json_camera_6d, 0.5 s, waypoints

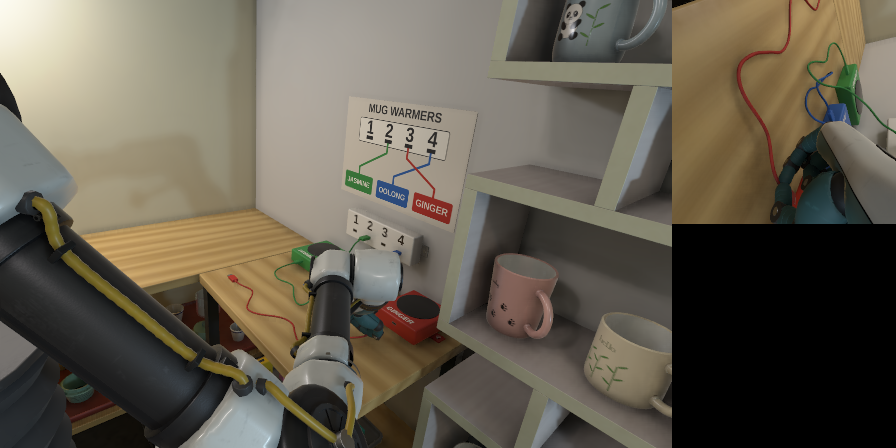R 68 213 738, 42 76 50, -60 -18 78, 0, tips 17 40 107, 19 52 109, 6 45 63, -10 43 56, -22 42 51. Base. Camera 472, 8 -93 -35
{"arm": {"position": [0.068, 0.213, 0.738], "rotation": [-0.680, 0.628, -0.378, -0.602, -0.184, 0.777], "gripper": 0.000, "thumb": [0.017, 0.040, 0.107], "index": [0.019, 0.052, 0.109], "middle": [0.006, 0.045, 0.063], "ring": [-0.010, 0.043, 0.056], "little": [-0.022, 0.042, 0.051]}, "base": [0.000, 0.000, 0.000]}

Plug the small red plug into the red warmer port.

{"arm": {"position": [0.083, 0.210, 0.750], "rotation": [-0.681, 0.629, -0.376, -0.601, -0.185, 0.778], "gripper": 0.000, "thumb": [0.019, 0.050, 0.101], "index": [0.021, 0.043, 0.103], "middle": [0.006, 0.045, 0.062], "ring": [-0.010, 0.044, 0.056], "little": [-0.022, 0.042, 0.050]}, "base": [0.000, 0.000, 0.000]}
